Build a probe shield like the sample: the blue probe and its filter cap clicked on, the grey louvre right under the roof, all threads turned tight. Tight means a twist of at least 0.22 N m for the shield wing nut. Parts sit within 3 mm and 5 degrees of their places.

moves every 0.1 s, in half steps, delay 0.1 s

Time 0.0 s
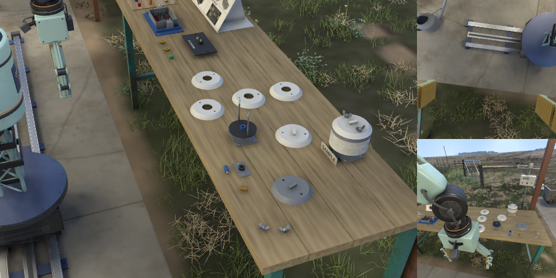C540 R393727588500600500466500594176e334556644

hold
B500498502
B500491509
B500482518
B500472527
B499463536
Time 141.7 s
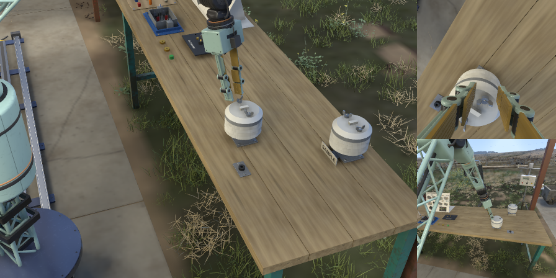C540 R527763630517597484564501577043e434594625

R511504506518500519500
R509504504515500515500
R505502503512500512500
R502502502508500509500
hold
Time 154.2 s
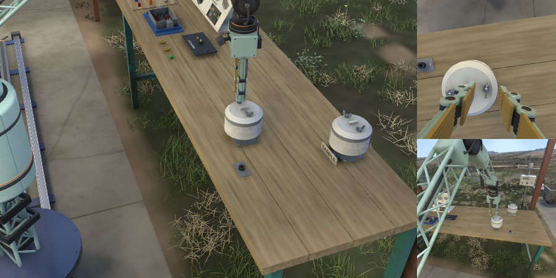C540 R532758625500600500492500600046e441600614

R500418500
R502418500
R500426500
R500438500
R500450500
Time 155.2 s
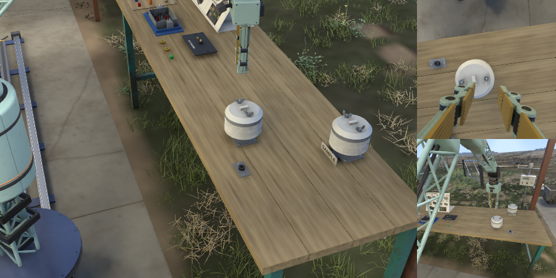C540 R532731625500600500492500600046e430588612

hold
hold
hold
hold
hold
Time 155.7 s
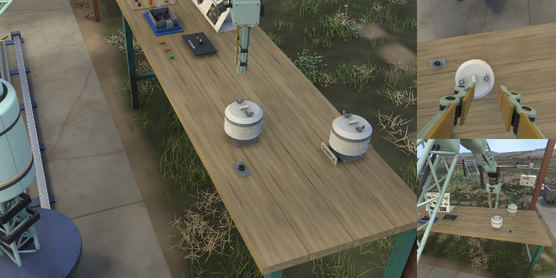C540 R532731625500600500492500600046e430588612

hold
hold
hold
hold
hold
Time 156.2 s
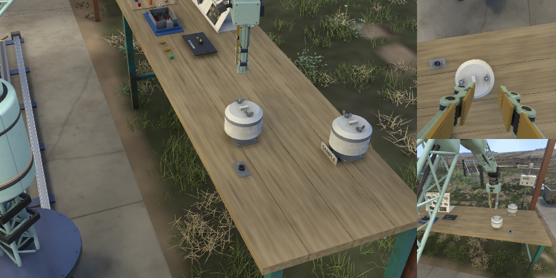C540 R532731625500600500492500600046e430588612

done
